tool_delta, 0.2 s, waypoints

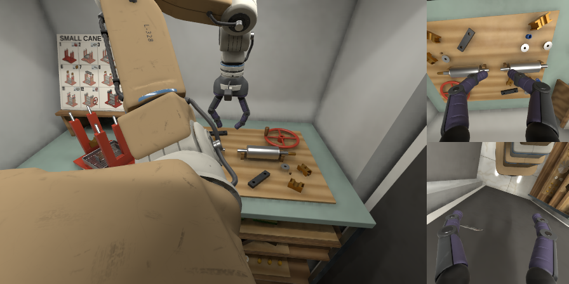R 349 181 -247, 0 100 0, -17 0 99, 126, tips 0 -74 146, 0 74 147. L 45 291 489, -1 100 1, -99 -1 13, 36, tips 0 26 146, 0 -26 146. Base. Head 80 36. Camera 479, 0 59 81, 100 0 0

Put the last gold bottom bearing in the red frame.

R500500500500500500500 L509470510501501532500t500500500i500500500 B500500500
